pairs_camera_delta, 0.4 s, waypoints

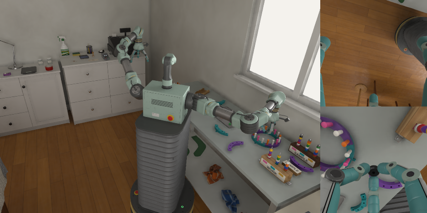R 692 156 1517, -2 87 49, -90 20 -38, 15, tips 0 -15 147, 14 8 147, -14 8 147. L -185 -414 2057, -2 87 49, 94 18 -29, 142, tips 0 82 147, 71 -41 147, -71 -41 147. Base. Camera 1044, 2 -87 -49

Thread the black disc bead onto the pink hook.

R: position x=-10 y=+42 z=-97 rotation rx=+0.0 ry=-1.0 rz=-0.9 grip=-15 thumb thumb_x=+0 thumb_y=+3 thumb_z=-1 index index_x=-4 index_y=-3 index_z=-2 middle middle_x=+3 middle_y=-3 middle_z=-2 | L: position x=+0 y=+0 z=+1 rotation rx=+0.0 ry=+0.0 rz=+0.0 | base forward=+0 left=+0 turn_left=+0.1
